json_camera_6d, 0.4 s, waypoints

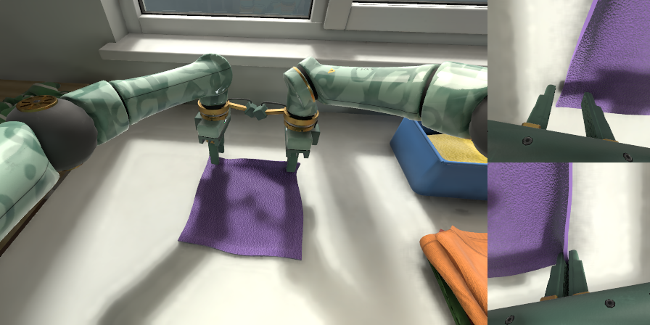R 116 7 581, 0 73 68, 10 -68 73, 3. L -69 -22 624, -2 74 68, -21 66 -72, 37. Base. Head 6 46. Camera 460, 0 -70 -72
{"right": {"position": [0.116, 0.007, 0.581], "rotation": [-0.995, -0.068, 0.073, 0.100, -0.677, 0.730], "gripper": 0.003}, "left": {"position": [-0.069, -0.022, 0.624], "rotation": [0.978, 0.154, -0.144, -0.210, 0.659, -0.723], "gripper": 0.037}, "base": [0.000, 0.000, 0.000], "head": [0.101, 0.801]}

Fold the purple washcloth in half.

{"right": {"position": [0.117, 0.007, 0.580], "rotation": [-0.995, -0.067, 0.072, 0.098, -0.678, 0.729], "gripper": 0.000}, "left": {"position": [-0.069, -0.012, 0.634], "rotation": [0.978, 0.153, -0.143, -0.209, 0.660, -0.721], "gripper": 0.037}, "base": [0.000, 0.000, 0.000], "head": [0.103, 0.800]}
